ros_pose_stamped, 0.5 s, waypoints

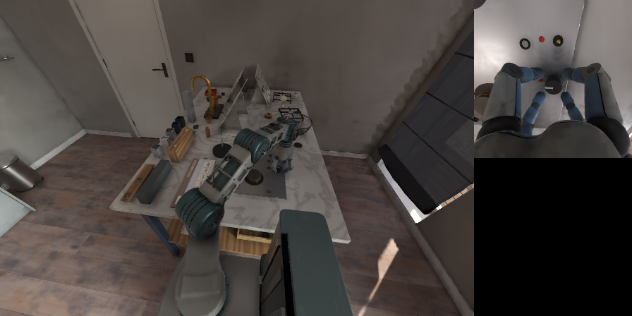R -207 -588 895, 0 0 -100, -76 65 0, 53, tips 0 -36 157, 35 0 157, 0 36 157, -36 0 158. Base. Head -83 43. Camera -50 81 1565, 9 -72 -68, -99 -12 0
pose: {position: {x: -0.2065, y: -0.5881, z: 0.8946}, orientation: {x: -0.416, y: 0.909, z: 0.000, w: 0.002}}
gripper: {position: 0.0530}
thumb: {thumb_x: 0.0000, thumb_y: -0.0359, thumb_z: 0.1573}
index: {index_x: 0.0353, index_y: 0.0000, index_z: 0.1574}
middle: {middle_x: 0.0000, middle_y: 0.0362, middle_z: 0.1574}
ring: {ring_x: -0.0357, ring_y: 0.0000, ring_z: 0.1575}
base: {forward: 0.0000, left: 0.0000, turn_left: 0.000}
head: {pan: -1.448, tilt: 0.752}

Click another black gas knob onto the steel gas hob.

pose: {position: {x: -0.2015, y: -0.5790, z: 0.9687}, orientation: {x: -0.426, y: 0.905, z: 0.000, w: 0.001}}
gripper: {position: 0.0591}
thumb: {thumb_x: 0.0000, thumb_y: -0.0388, thumb_z: 0.1572}
index: {index_x: 0.0391, index_y: 0.0000, index_z: 0.1573}
middle: {middle_x: 0.0000, middle_y: 0.0394, middle_z: 0.1574}
ring: {ring_x: -0.0388, ring_y: 0.0000, ring_z: 0.1574}
base: {forward: -0.0001, left: 0.0000, turn_left: 0.000}
head: {pan: -1.446, tilt: 0.752}
